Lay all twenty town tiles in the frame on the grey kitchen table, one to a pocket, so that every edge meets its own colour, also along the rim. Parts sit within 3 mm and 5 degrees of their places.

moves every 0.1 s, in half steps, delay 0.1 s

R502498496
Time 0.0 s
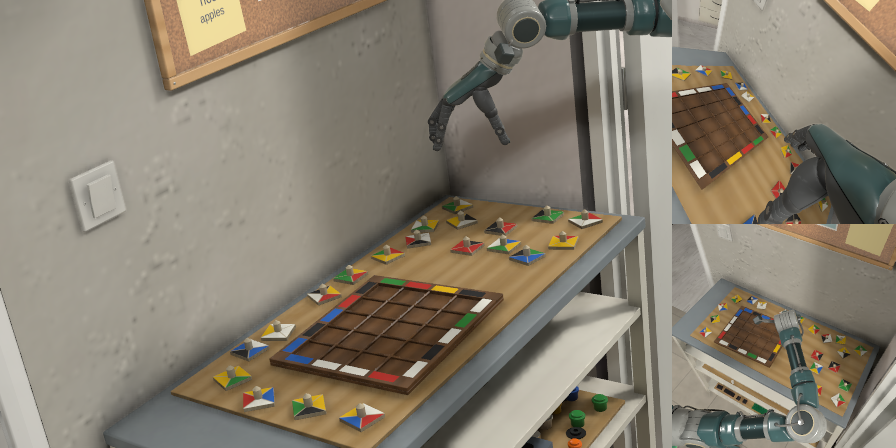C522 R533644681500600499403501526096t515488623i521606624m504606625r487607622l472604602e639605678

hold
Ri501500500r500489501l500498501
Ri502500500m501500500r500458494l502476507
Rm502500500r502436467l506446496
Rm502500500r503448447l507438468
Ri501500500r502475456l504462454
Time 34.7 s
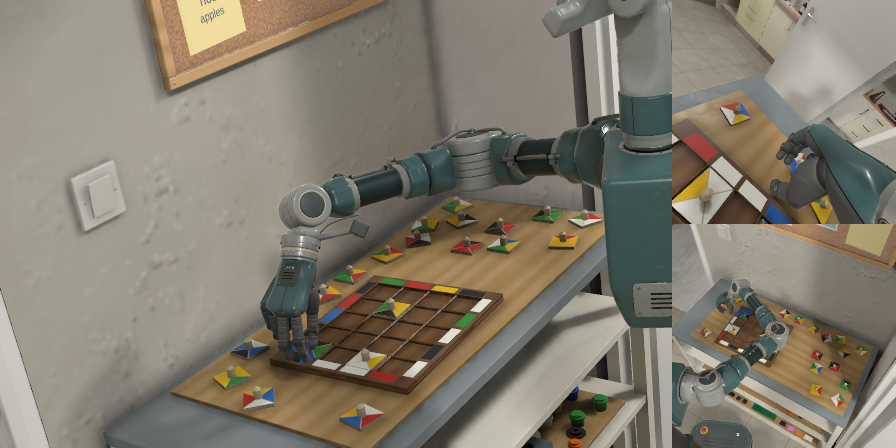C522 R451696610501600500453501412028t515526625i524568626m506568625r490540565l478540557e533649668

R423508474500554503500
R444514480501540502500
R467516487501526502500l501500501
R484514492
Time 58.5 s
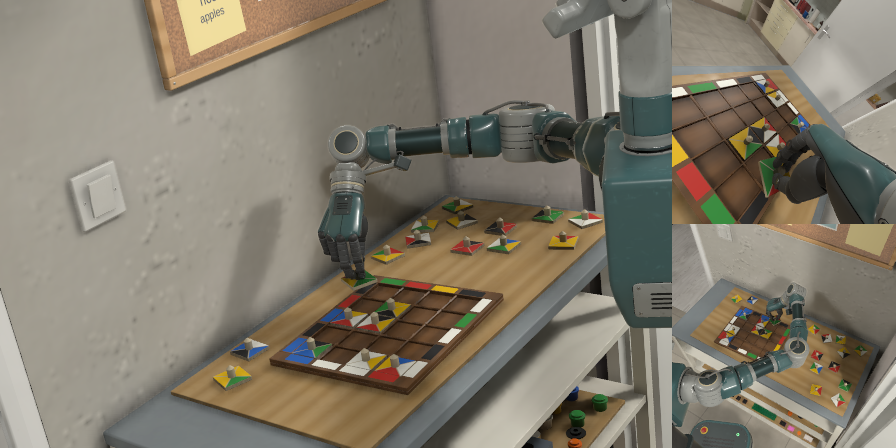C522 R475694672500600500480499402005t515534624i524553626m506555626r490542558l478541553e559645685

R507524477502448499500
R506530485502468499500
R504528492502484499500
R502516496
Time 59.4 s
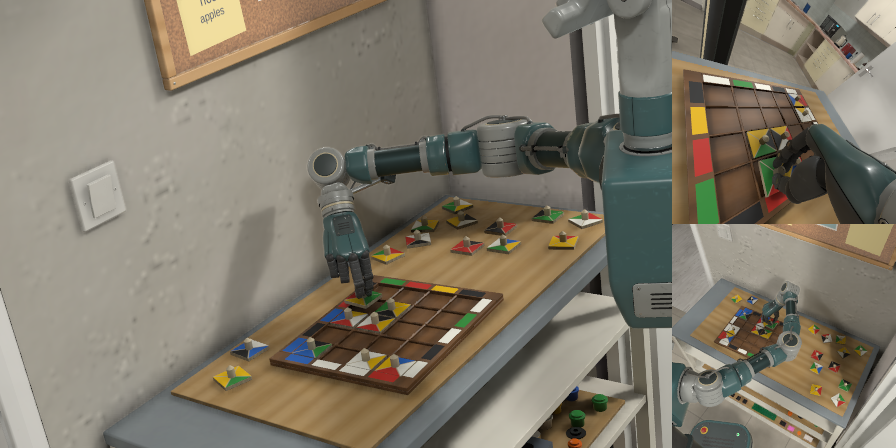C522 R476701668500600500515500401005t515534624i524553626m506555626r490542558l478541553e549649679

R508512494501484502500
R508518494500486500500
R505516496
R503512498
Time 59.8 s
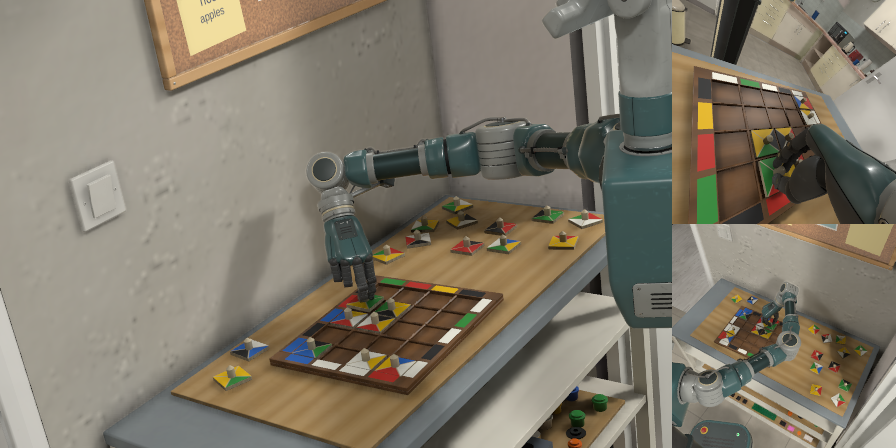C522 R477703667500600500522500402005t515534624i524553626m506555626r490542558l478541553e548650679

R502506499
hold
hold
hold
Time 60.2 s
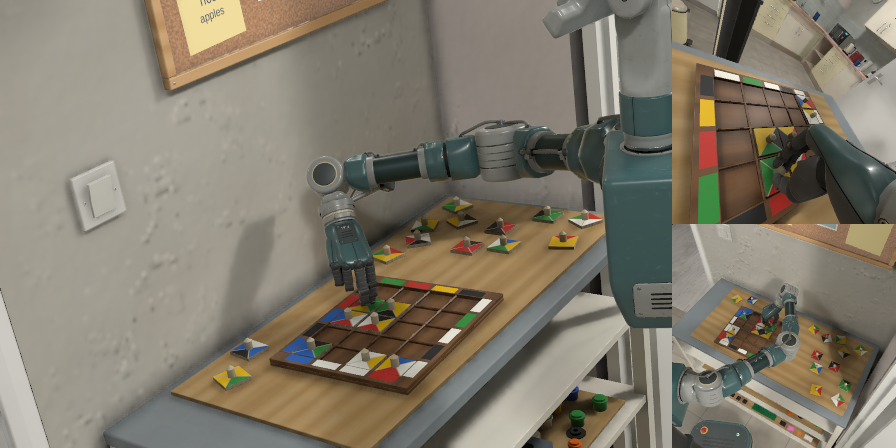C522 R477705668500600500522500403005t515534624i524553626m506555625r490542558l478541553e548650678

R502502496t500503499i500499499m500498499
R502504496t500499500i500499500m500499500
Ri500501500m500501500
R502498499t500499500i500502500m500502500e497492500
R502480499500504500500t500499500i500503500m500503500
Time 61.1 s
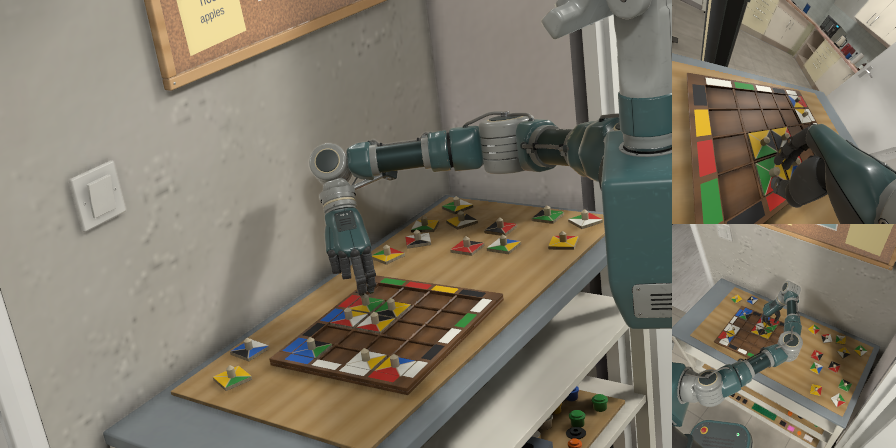C522 R478697671500600500507500400024t515526624i524564625m506565625r490542559l478540554e552647682

R518486572500574500500r500499505l500500503
R521494588500584500500r500499505
R522496592500588500500r500500502e578488525
R523496594501590502500r500500502l501500501e578486522
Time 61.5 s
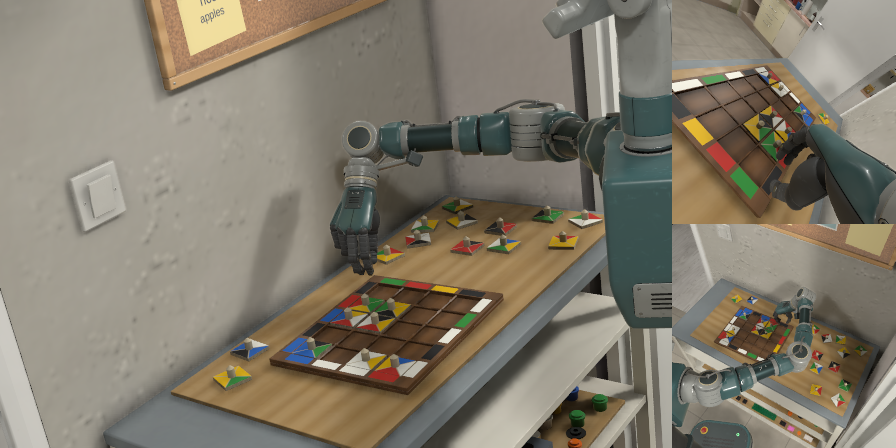C522 R481696686500600500459500409028t515525624i524568626m506568625r490540565l478540557e564646686

R523496594501590502500e576484516
R523498594500590500500
R523500594500590500500l500499501
R519500586501584502500
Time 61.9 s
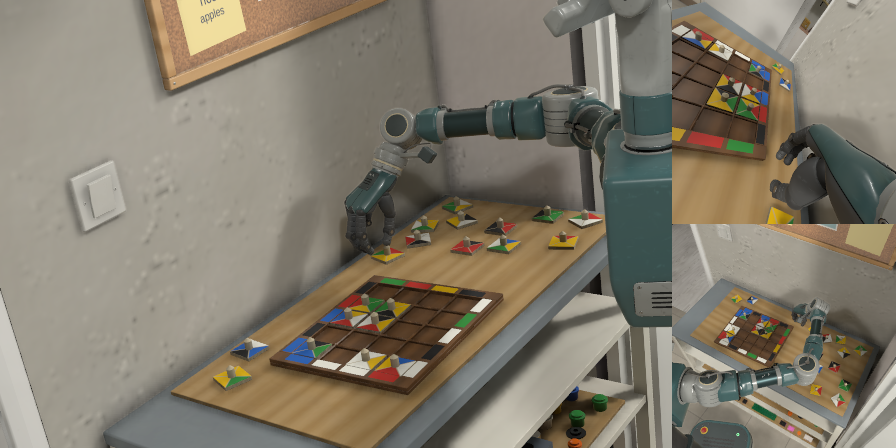C522 R485696706501600500412501453028t515525624i524568626m506568625r490540566l479540558e579643690

R518502575501574502500
R513506559501558502500l501500501
R510512543500544500500l501500501
R507516525500526500500
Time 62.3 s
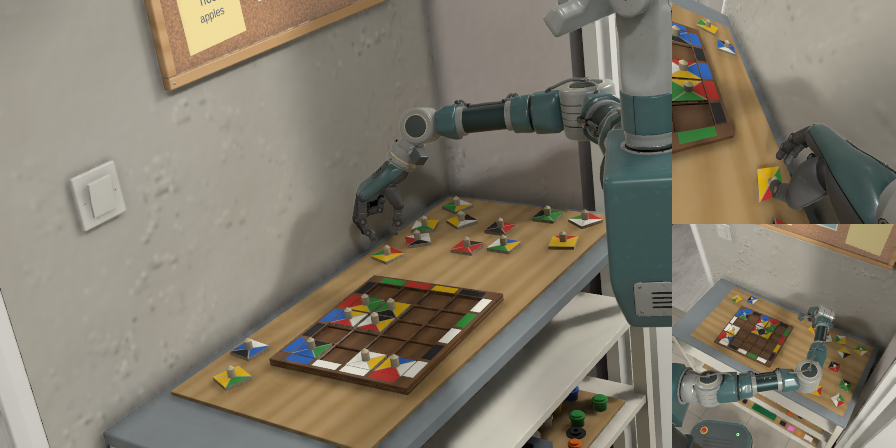C522 R488697722500600500400500503028t515525624i524568626m506568625r490540566l479539559e588641691

R506514511502512499500
R504508502502504499500
R502502499
hold
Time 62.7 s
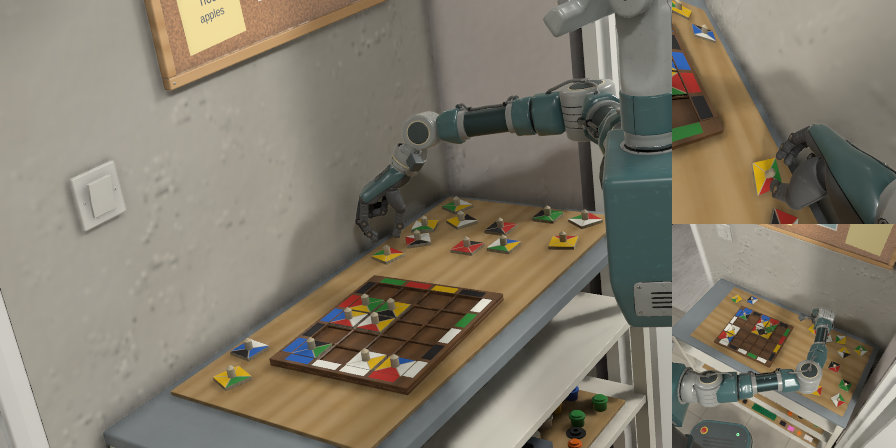C522 R488700724501600500400501509028t515525624i524568626m506568625r490540566l479539560e588641691

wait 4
R502496496
hold
R500496497
hold
hold
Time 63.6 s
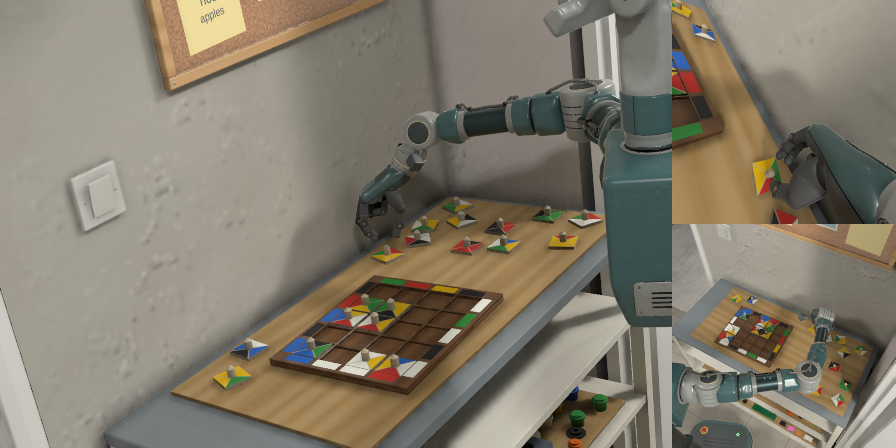C522 R488699724501600500400501509028t515525624i524568626m506568625r490540566l479539560e588641691

R502512496t500503500i500497500m500497500
R502524496t500505500i500495500m500495500
R502530496i500494500m500495500
R500524497t500504500i500494500m500495500
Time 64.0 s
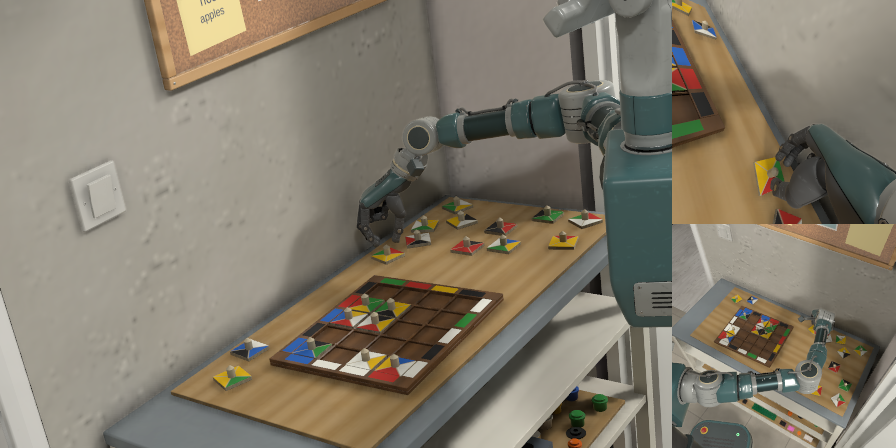C522 R488704724501600500400501509020t515529624i524564626m506564625r490540566l479539560e587643691

R500514497t500504500i500494500m500495500
R500506497t500504500i500494500m500495500
Rt500504500i500494500m500494500
Rt500504500i500494500m500494500
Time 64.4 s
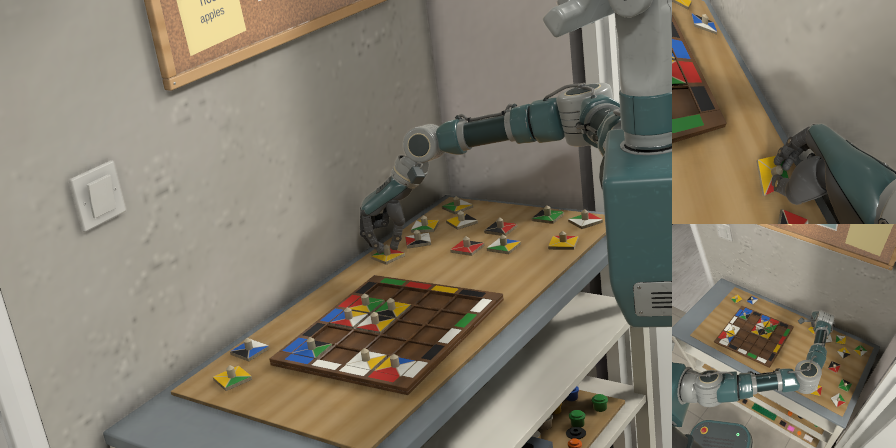C522 R488706724501600500400501509009t515533624i524557626m506558626r490540566l479539560e587643691

Rt500499500i500498500m500494500
Rt500501499i499498499m500499499
R502494496t501506498i499496498m500498498r500500499l500500499
R503478495t501509498r500500497l500500497
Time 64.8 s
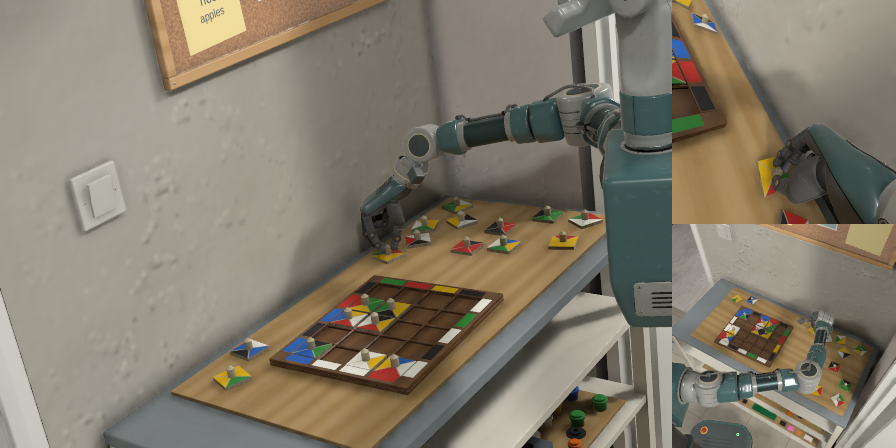C522 R488706724501600500400501509007t515532624i524555626m507555625r490540566l479539559e587643691

R504460489t501507498
R505448468501496502500r500500497
R508446445501492502500t501506499r500500497l500500498
R511456417500486500500l500501498
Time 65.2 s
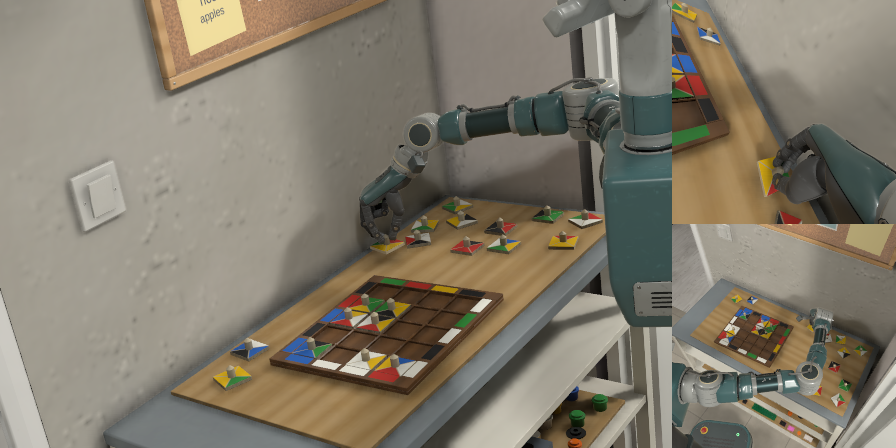C522 R488698720500600501400500507006t515534624i524554626m507555625r490540563l479539557e589641691

R513468393497482500500m499497499r500501498l500501498
R517484372497478500500t501507498r500501498l500501498
R520494363500476500500t501508498i499496499r500501498
R519502368500476500500r500501498l500500498
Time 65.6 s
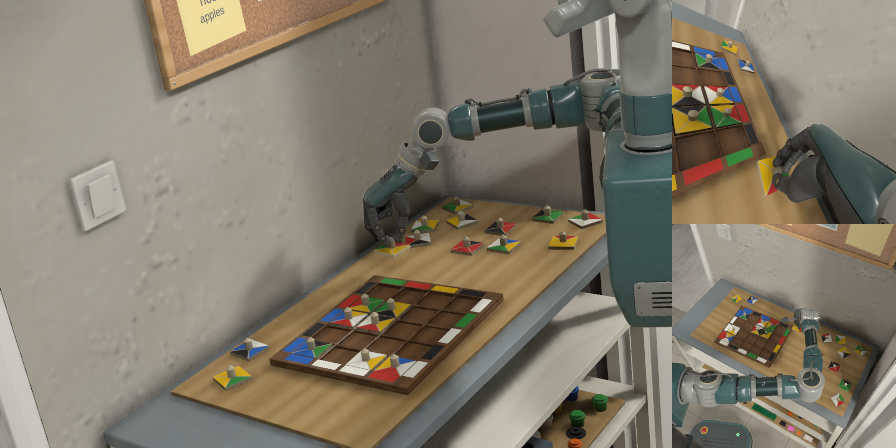C522 R492693698500600500400500494005t515534624i524555626m506555625r490541560l478541554e597638691

R516506381499478498500r500501498
R512516405497482500500i498495498
R509524430497488500500
R508528458500492500500
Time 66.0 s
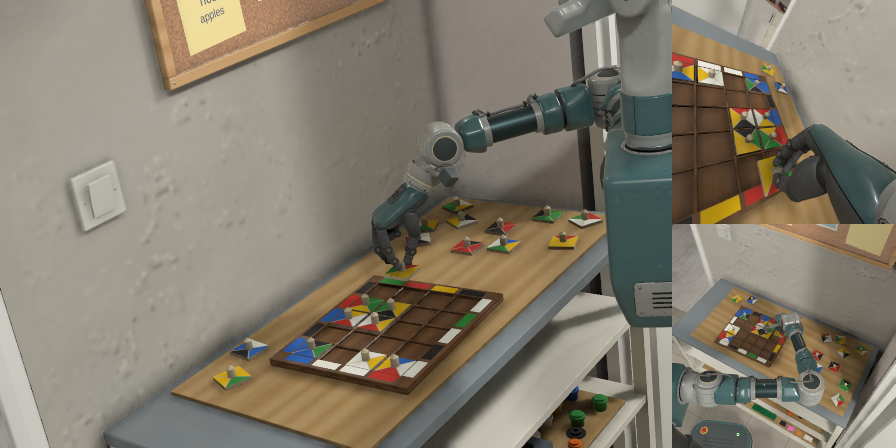C522 R495695676500600500402500479005t515535624i524555626m506555625r490542558l478541552e600638691

R504526476500496500500
R503518490
hold
R500500497
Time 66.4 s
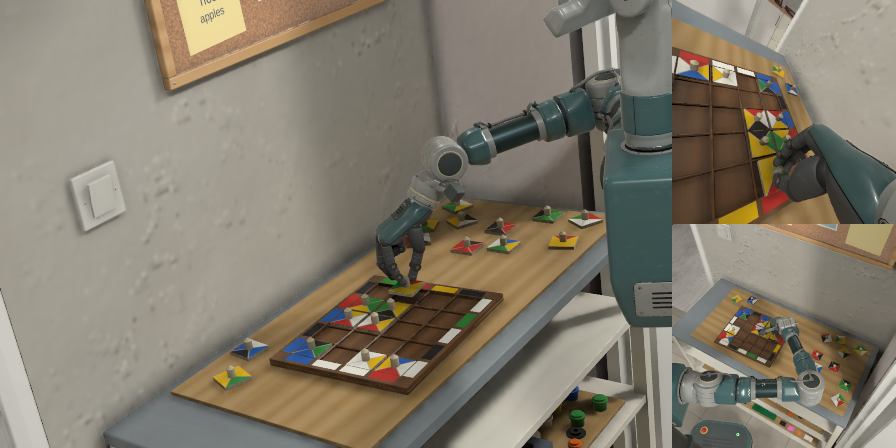C522 R495700672500600500403500477005t515535624i524555626m506555625r490542558l478541552e600638691

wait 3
R502504496
R502512493
R502518493
R502516496t500506498l500501500
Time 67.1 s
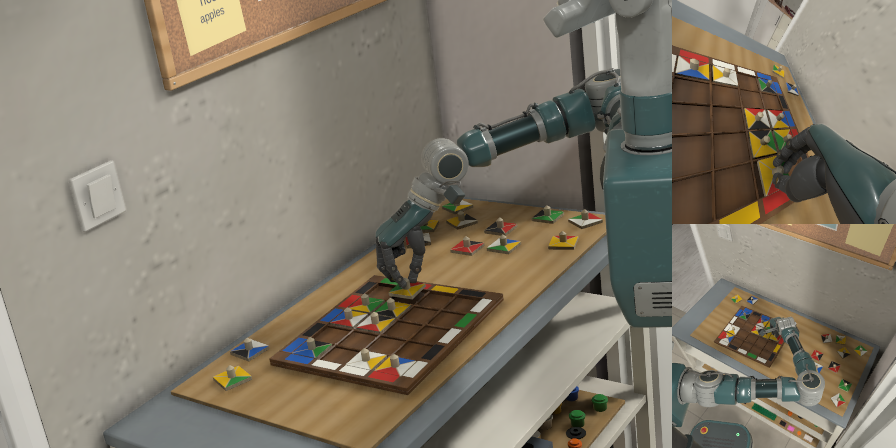C522 R495701672500600500403500477005t515535624i524555626m506555625r490542558l478541552e600639691

R500512497
R500506497
hold
hold
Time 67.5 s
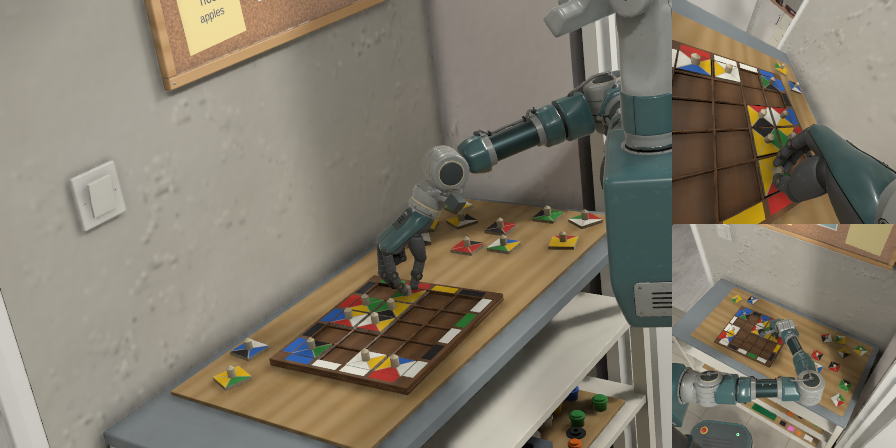C522 R495704671500600500403500477005t514534624i524555626m506554625r490542558l478541552e599639691

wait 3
R502500499
hold
hold
R500502497t500504499i500498499m500499500
Rt500499500i500499500m500499500
Ri500501500m500501500
R502500499500502500500t500498500i500502500m500502500
R503484498t500498500i500503500m500503500
R507464502500504500500t500497500i500503500m500504500
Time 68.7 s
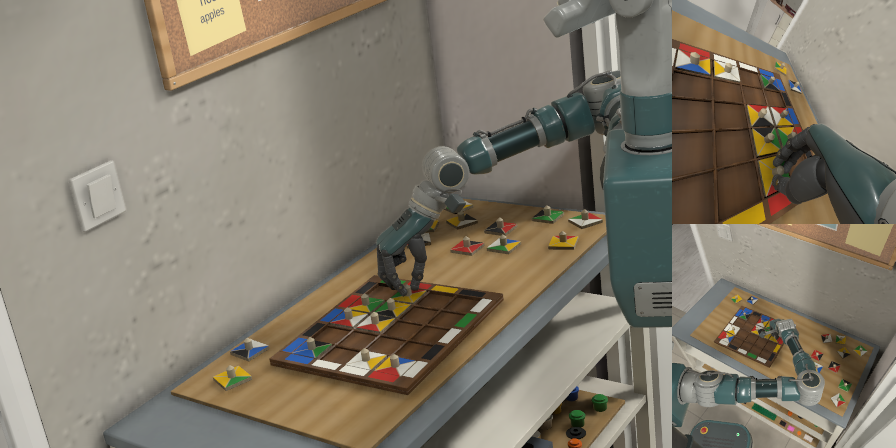C522 R495704672500600500403500477008t514532624i524556626m506555625r490542558l478541552e599639691

R518456514500510500500t500493500i499511500m500510500r500499502l500500502
R535462528500518500500t501493500i499511500m500511500r500499505l501498505
R558474548500528500500t501496500r500499504
R577486566500536500500r500500504l500500503
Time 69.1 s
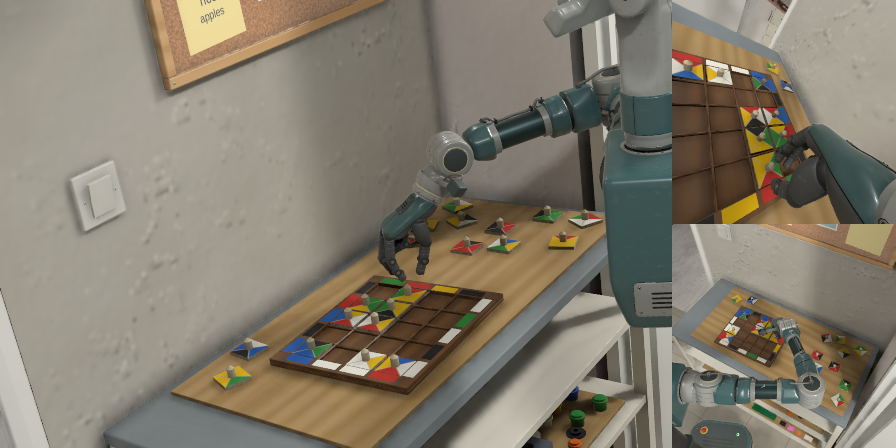C522 R499697675500600500401500485023t514526624i524565626m506564625r490541560l478541554e604636690

R590494579500540500500m501501500l500500502
R595498586500540500500r500500502l500500502
R597498589500542500500r500500502
R597498589502542499500e570464463
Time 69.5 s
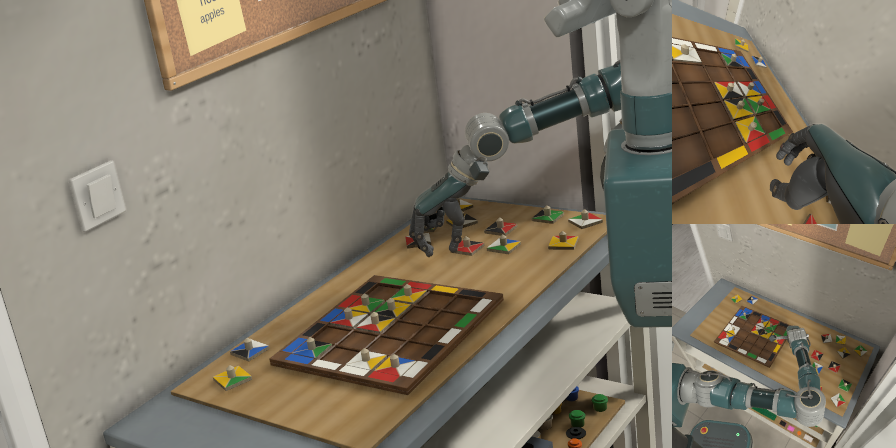C522 R519696694500600499401500515028t515525624i523569626m507568625r490541564l478540558e625625683

R599498588502542499500r500499501l500499501e558472464
R599498588500542500500r500499501
R600498589500542500500
R597500589502542499500
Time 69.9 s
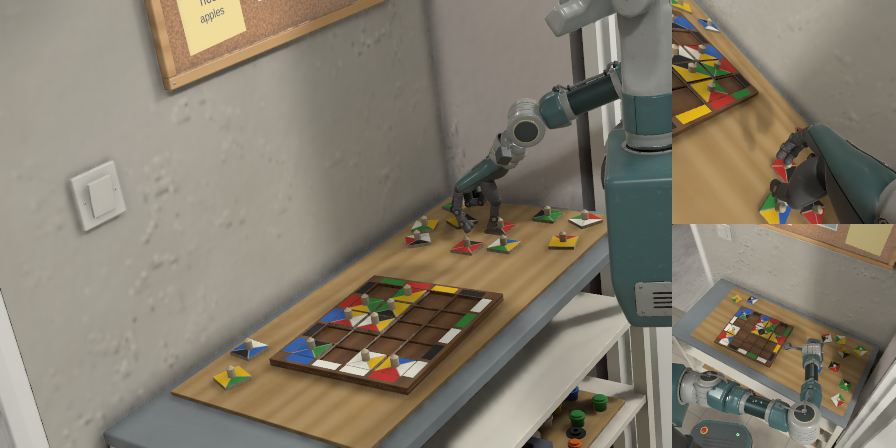C522 R536695710500600500409500541028t515525624i523569626m507568625r490540566l478539560e634620677

R597500589502542499500
R596498587502542499500
R590498582500540500500e516498488
R578502571500534500500
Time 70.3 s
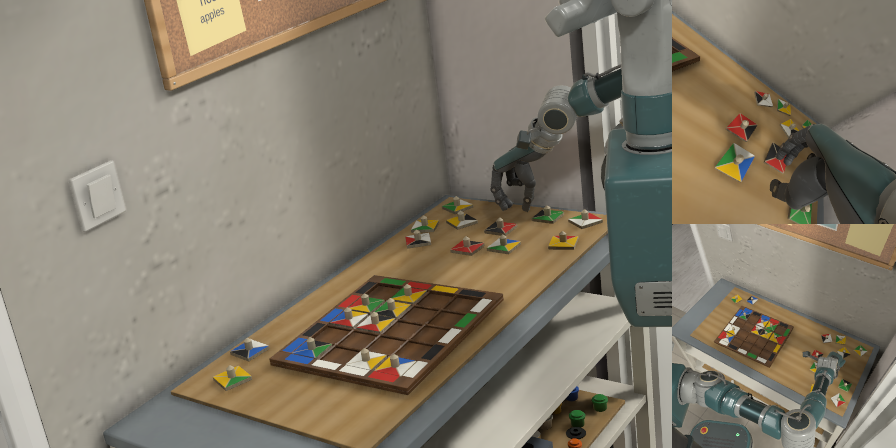C522 R556696730500600500425500566028t515525624i523569626m507568625r490540566l478539560e640615672

R562508556502528499500
R545514541502520499500
R526516523502512499500
R513514510
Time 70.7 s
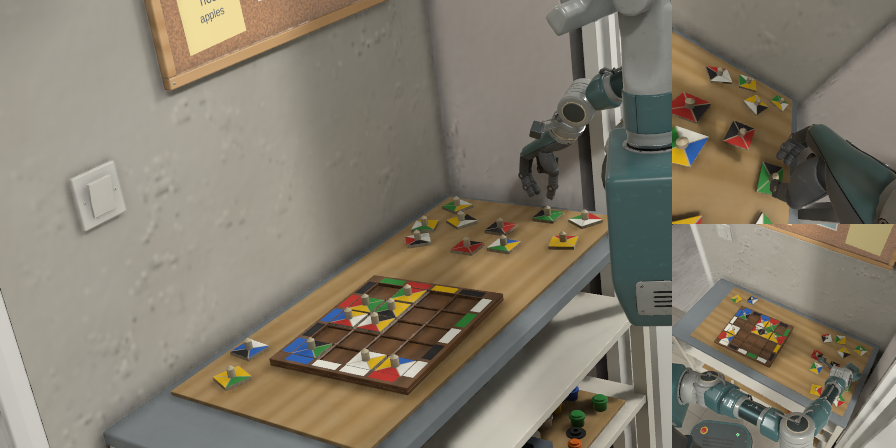C522 R570697742500600500441500580028t515525624i523569626m507568625r490540566l478539560e642615671

R504508502
R499504498
R498500497
R498500497500502500500
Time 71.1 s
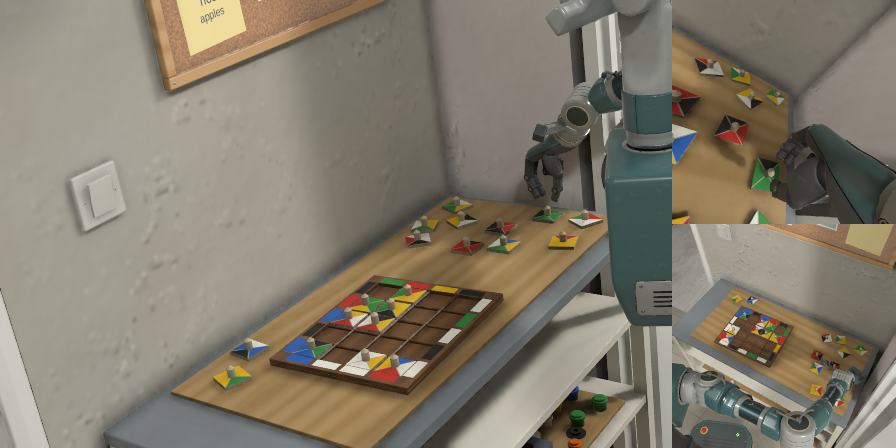C522 R572699744500600500442500582028t515525624i523569626m507568625r490540566l478539560e641615671

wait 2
R500498497
hold
R500502497t500503500i500496500m500497500
R497514500t500505500i500494500m500495500
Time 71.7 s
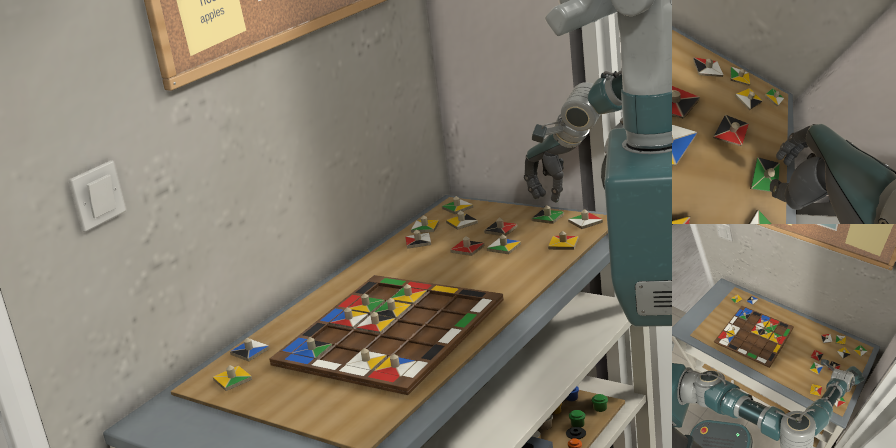C522 R572699744500600500443500582028t515525624i523569626m507568625r490540566l478539560e641615672

R497528500t500505500i500494500
R497534500t500505500i500494500m500495500
R498530497t500504500i500494500m500495500
R498518497t500504500i500494500m500495500
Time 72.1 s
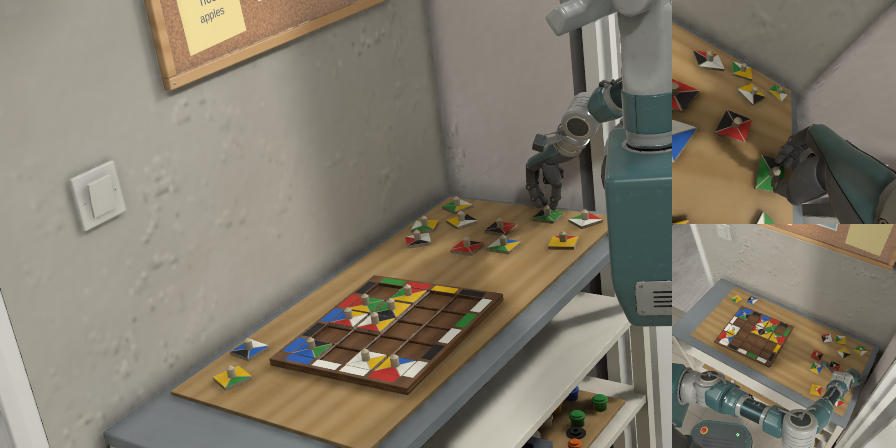C522 R571706745500600500443500582014t515532624i523560626m507561625r490540566l478539560e639617674

R499508496t500504500i500493500m500495500
Rt500505500i500493500m500495500
Rt500499500i500499499m500495500
R499500498t500503499i500497498m500499499
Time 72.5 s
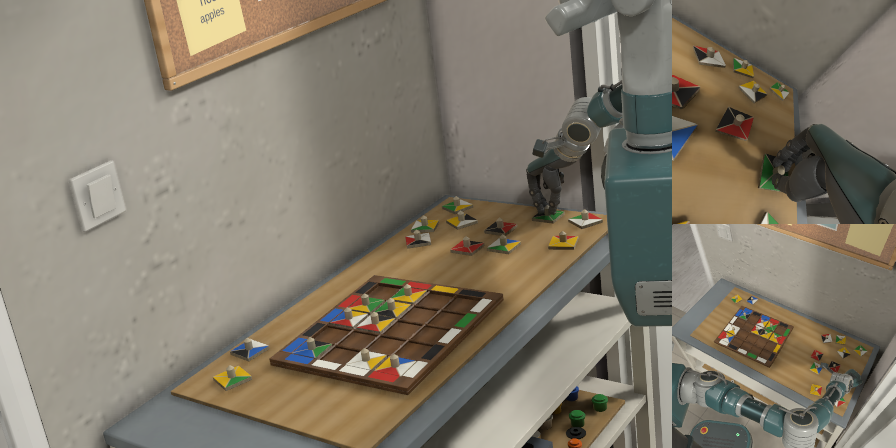C522 R571707744500600500443500582007t515534625i524555627m507557626r490540566l478539560e639617674

Rt501509497i499496498m499498498r500500498l501501498
R498498497t501508498m499500499r500500497
R496480495l501500497
R493460491m500498499r500500497l500500498
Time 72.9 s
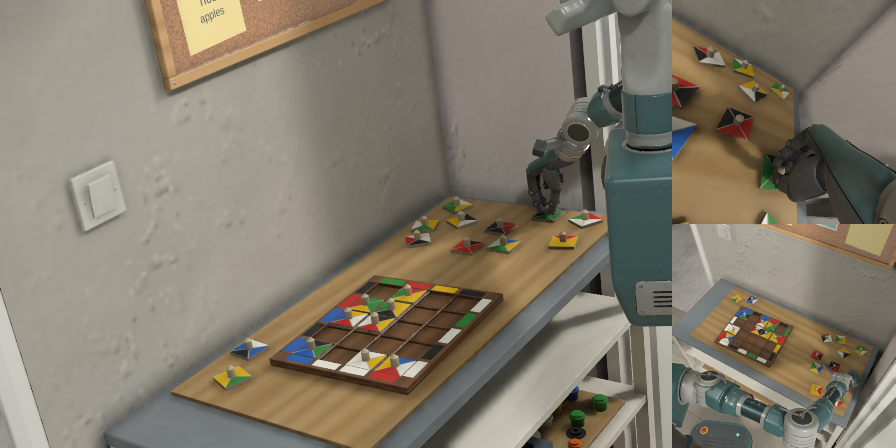C522 R571706745500600500443500582006t515535624i524555626m506557625r491540563l479540558e639617674

R477446480l500500498
R460446468500498500500e507494492
R435456452r499501498l500501498e498502501
R416468439500498500500e489510511
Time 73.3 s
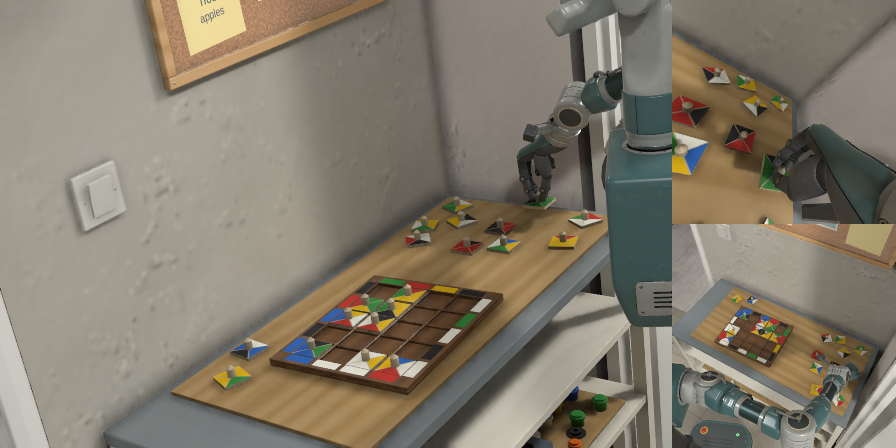C522 R564695739500600500442500582006t515535624i524555626m506556625r490540561l479540555e640615672

R398484425500498500500
R390496418t501507498r500501499l500500499
R388500415499498498500i499495498m500497499r500501498l500500499
R388500415499496498500l500500498
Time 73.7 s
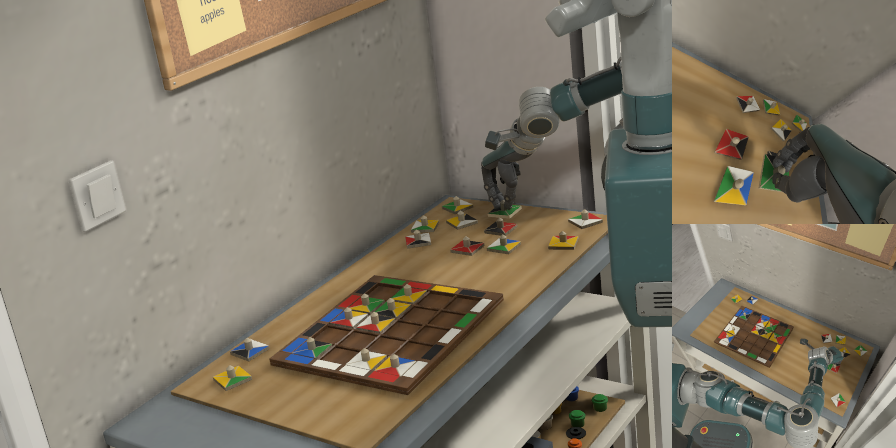C522 R545693725500600500442500581006t515535624i524555626m506557625r490541560l478541554e636617676

R386502416r500501498
R386502416498496501500
R388500415
R389498417500498500500
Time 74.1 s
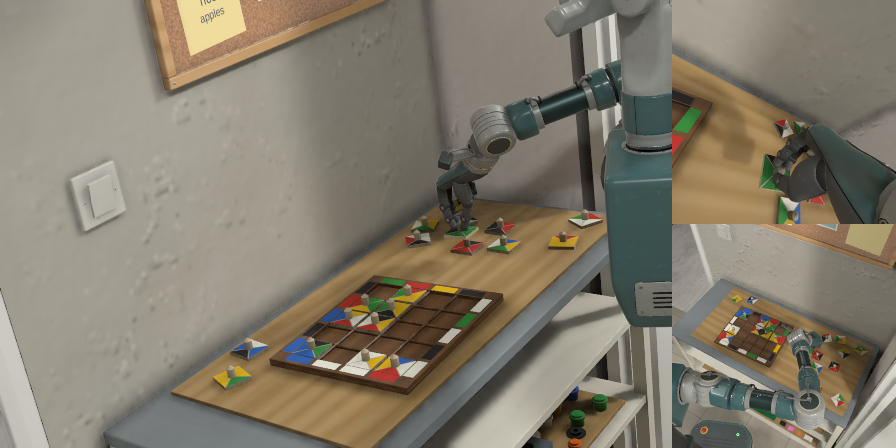C522 R522693708500600500440500580005t515535624i524554625m506556625r490542558l478541552e622626685

R389498417
R390500418500498500500
R400502424500496500500e388552509
R411504432e400536502
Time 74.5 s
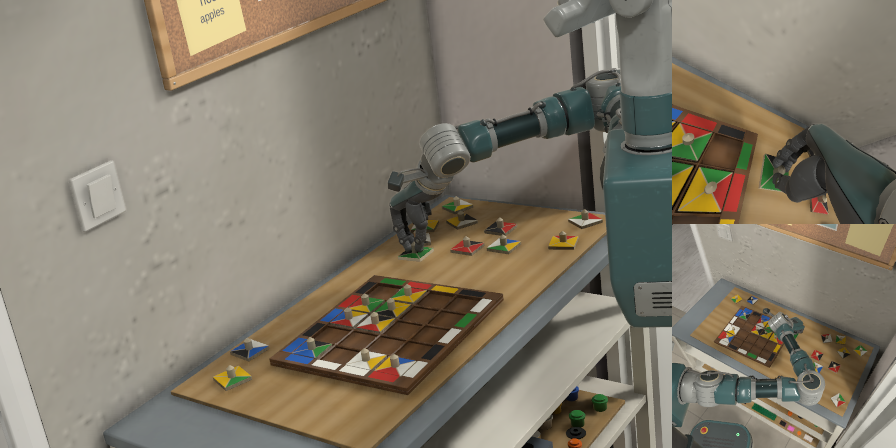C522 R496694689500600499439500579005t515535624i524554625m506556625r490542558l478541552e594641691

R431514445e418530496
R450524458
R470528475
R485526487
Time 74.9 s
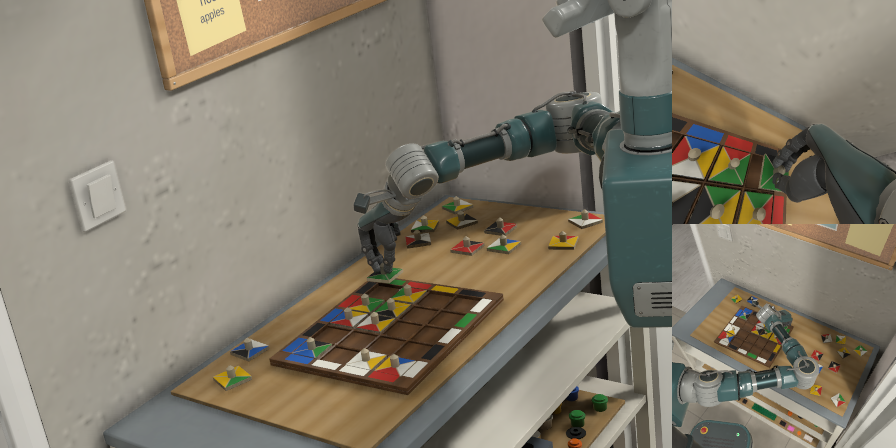C522 R485698680500600500438500579005t515535624i524554625m506556625r490542558l478541552e580647690

R497516492
R500506497
R502500499
hold
hold
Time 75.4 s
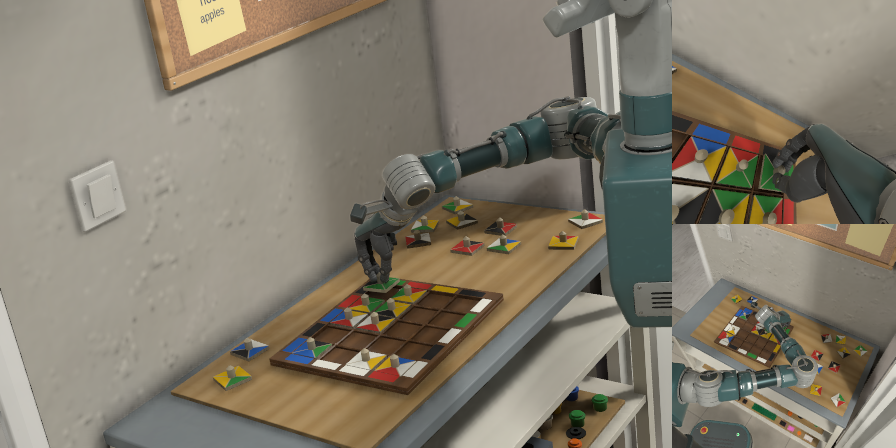C522 R484700679500600500438500579005t515535624i524554625m506556625r490542558l478541552e579648689

hold
R502504499
R502512499
R502518499
R502516496
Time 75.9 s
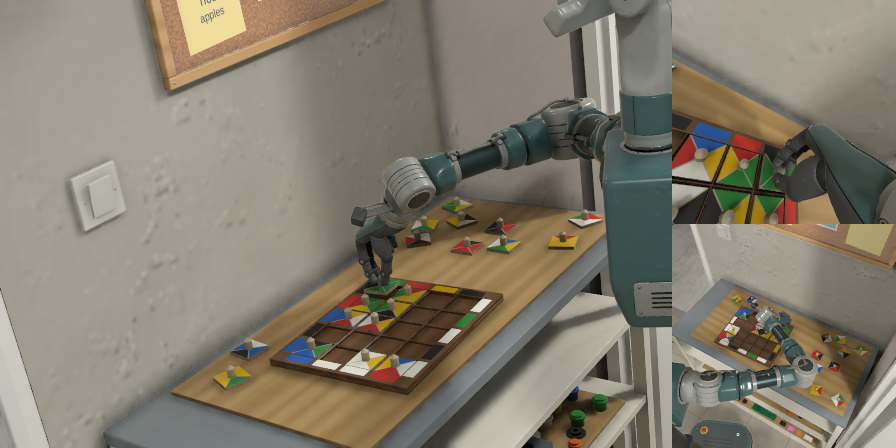C522 R484702680500600500438500579005t515535624i524554625m506556625r490542558l478541552e579648689

R502510496
R500504497
hold
R502500499
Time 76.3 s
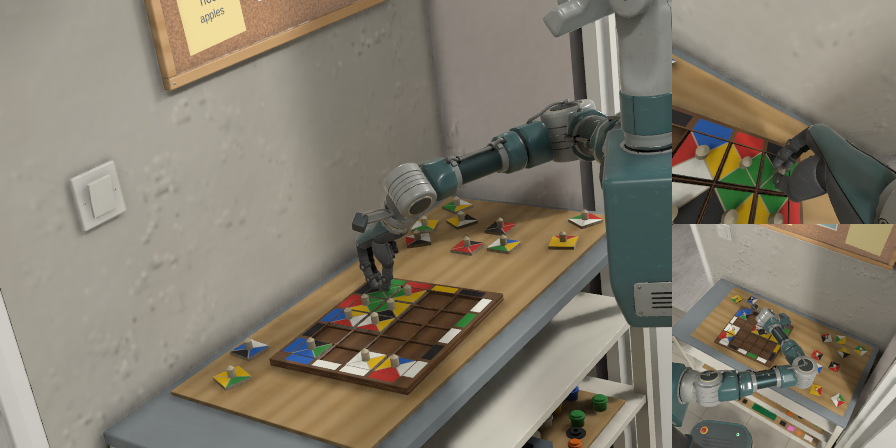C522 R484704680500600500438500579005t515535624i524554625m506556625r490542558l478541552e579649689

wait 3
R500500497t501504499i499498499m500498499
R500502497t500499500i500499500m500499500
Ri500501500m500501500
R503498498t500499500i500502500m500502500
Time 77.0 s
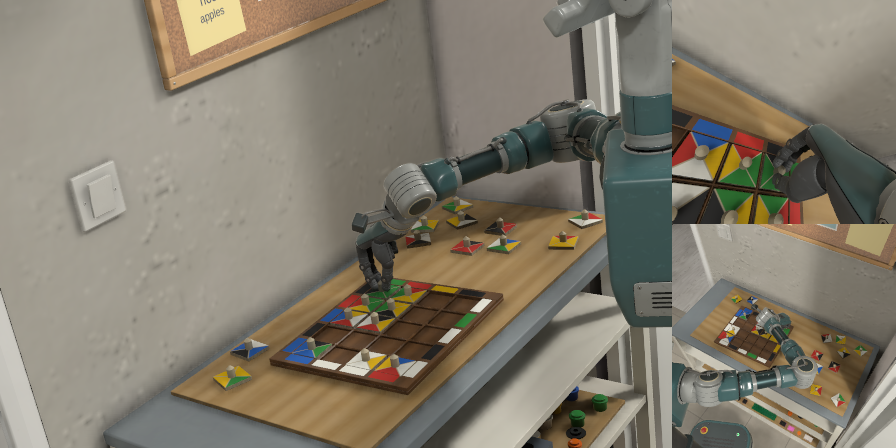C522 R484704680500600500438500579007t515533625i524554626m506556625r490542558l478541552e579649689

R503482498502502499500t500498500i500503500m500503500
R502466503502506499500t500497500i500503500m500503500
R508458519501514502500t500492500i500511500m500509500r500499502l500500502
R516462540501524502500i500511500m500509500r500498504l500500503
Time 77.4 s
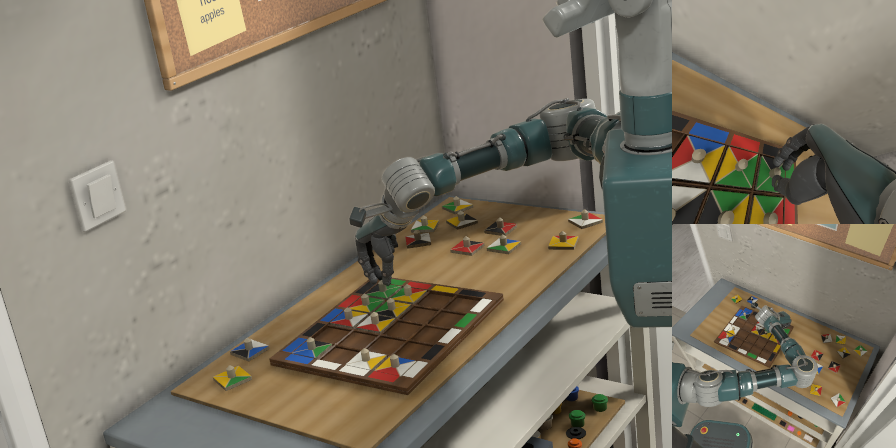C522 R484700680500600500441500580013t515531625i524558626m506560625r490542558l478541552e579649689

R527474567500534500500t500496500r500497504l500499503
R533486591500544500500r500499505l500500502
R539494609500550500500r500500504l500500502
R544498618500552500500r500501504e515486503
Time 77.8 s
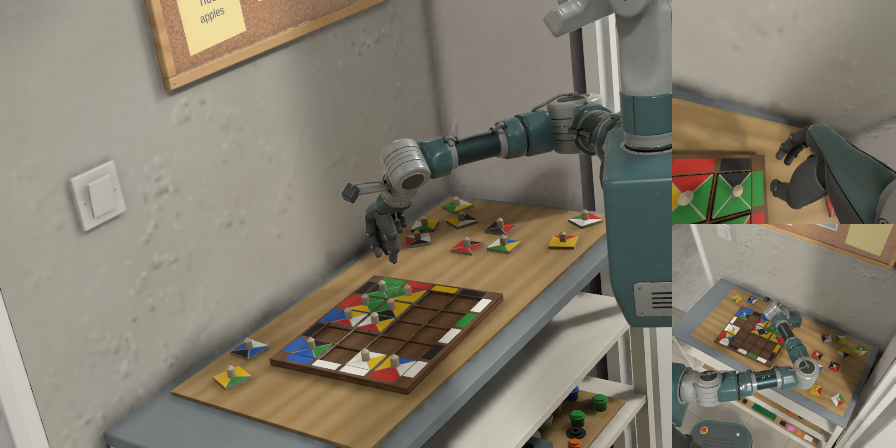C522 R491696699500600500468500595027t515526625i524568626m506568625r490540564l478540556e582646690

R545498619500554500500r500500502l501500502
R544496618503554500500
R541498608503550500500
R537500596502544499500l500500501
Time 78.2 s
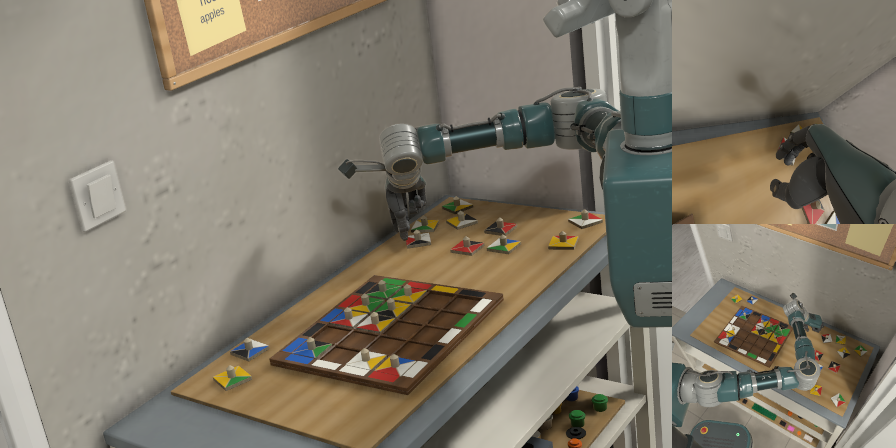C522 R499696724500600500506500600027t515526625i524568626m506568625r490540566l479540558e583645690

R528506575500534500500l500499501
R520512555503524500500
R515514532503514500500
R508514514502508499500l500500501
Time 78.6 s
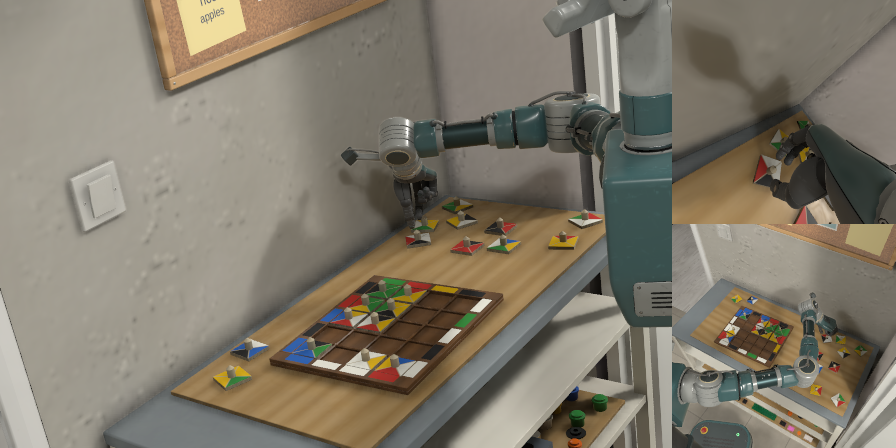C522 R503698736500600500524500597027t515526625i524568626m506568625r490540566l478539559e580646690

R502508503
hold
R502498499501500502500
hold
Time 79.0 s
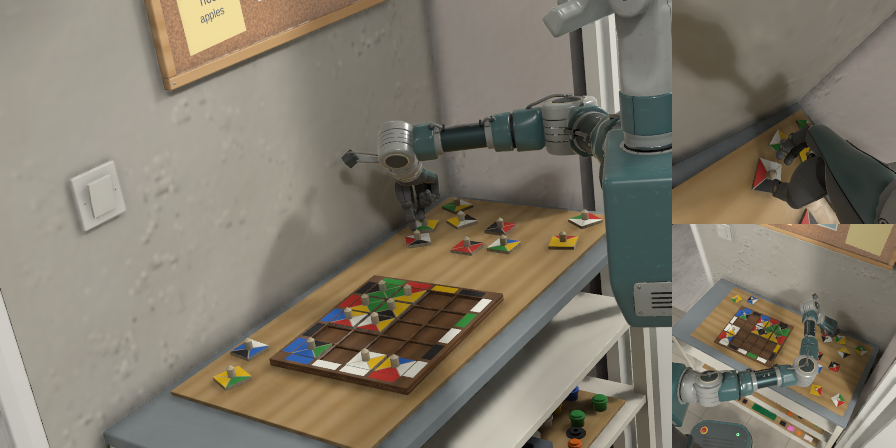C522 R504700738501600500526500597027t515526625i524568626m506568625r490540566l478539560e579647690

hold
hold
R502512496t500504500i499496500m500497500
R502524496t500506500i499494500m500495500
R502528499
